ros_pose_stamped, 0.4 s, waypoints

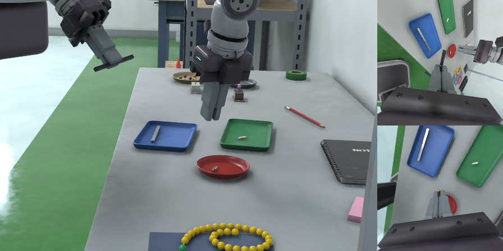R 458 -221 896, 5 24 -97, 93 -37 -5, 5. L 416 -3 965, 10 -71 -70, -10 -71 70, 6. Camera -375 -872 1201, 73 61 -30, 65 -76 3
right_pose: {position: {x: 0.4581, y: -0.2214, z: 0.8958}, orientation: {x: -0.822, y: -0.555, z: -0.088, w: 0.089}}
right_gripper: {position: 0.0050}
left_pose: {position: {x: 0.4155, y: -0.0028, z: 0.9648}, orientation: {x: 0.921, y: -0.027, z: 0.065, w: 0.383}}
left_gripper: {position: 0.0060}

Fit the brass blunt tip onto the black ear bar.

right_pose: {position: {x: 0.4750, y: -0.1720, z: 0.9285}, orientation: {x: -0.571, y: -0.790, z: -0.199, w: 0.102}}
right_gripper: {position: 0.0000}
left_pose: {position: {x: 0.4156, y: -0.0027, z: 0.9649}, orientation: {x: 0.921, y: -0.027, z: 0.065, w: 0.383}}
left_gripper: {position: 0.0001}
